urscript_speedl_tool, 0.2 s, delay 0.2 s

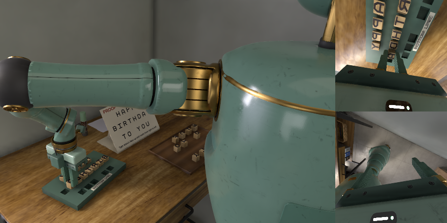R 619 326 743, 0 100 0, 100 0 -8, 110. L -273 600 693, 0 100 0, 87 0 -49, 19. Base. Camera 643, 1 46 89, 100 -3 0

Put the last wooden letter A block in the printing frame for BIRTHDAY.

speedl(in_tool([0.000, 0.000, 0.000, 0.00, 0.00, 0.00]), a=5) # right
rq_move(0) # right
speedl(in_tool([0.000, 0.000, 0.000, 0.00, 0.00, 0.00]), a=5) # left
rq_move(255) # left
set_base([0.000, 0.000, 0.00])
